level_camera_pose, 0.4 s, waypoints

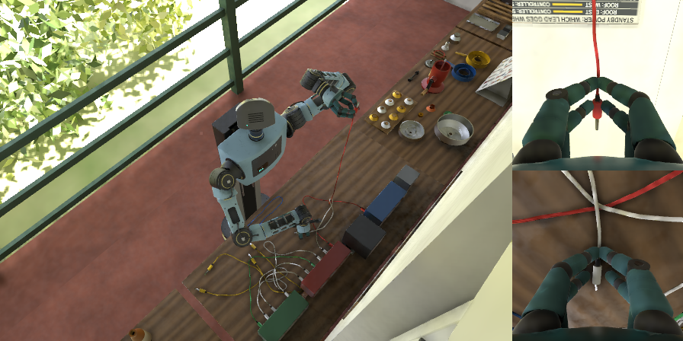R 163 1777 727, 6 100 0, 13 0 -99, 0, tips 19 -3 132, 19 8 133, -19 19 131, -19 -19 131. L 330 1098 947, 71 15 -69, 70 0 72, 0, tips 19 6 130, 19 -5 131, -19 -12 131, -19 12 131. Base. Camera 2594, -4 85 53, 100 5 0
R541944432506600500513500401000t500500500i500500500m500500500r500500500 L583774487571515431570500572000t500500500i500500500m500500500r500500500 B500500500

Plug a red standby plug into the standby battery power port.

R541945432507600501513500401000t500508497i500487494m500501500 Lt500482489i500529480m500531481r500468481
